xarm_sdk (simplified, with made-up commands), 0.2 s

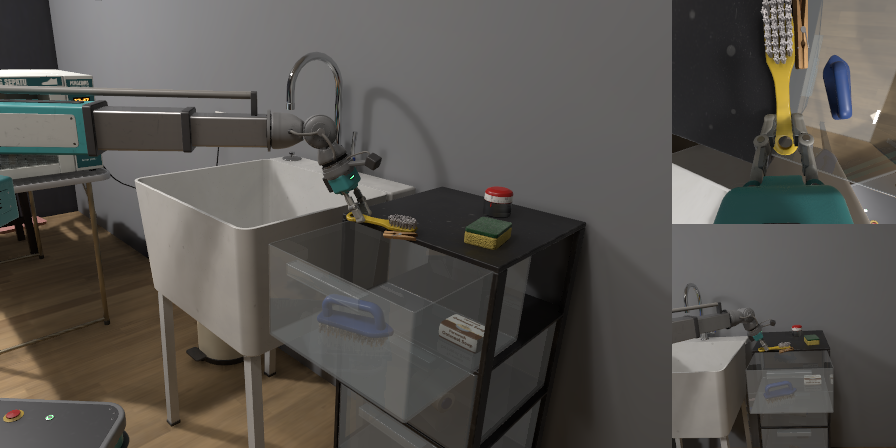R 129 -853 901, -5 -49 -87, -83 50 -23, 16. Camera -892 -804 1231, 94 1 -33, 2 -100 3
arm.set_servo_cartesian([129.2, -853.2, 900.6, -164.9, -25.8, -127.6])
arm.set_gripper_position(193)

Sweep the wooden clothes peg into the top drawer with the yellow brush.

arm.set_servo_cartesian([90.1, -850.0, 901.0, -167.8, -27.8, -131.0])
arm.set_gripper_position(0)
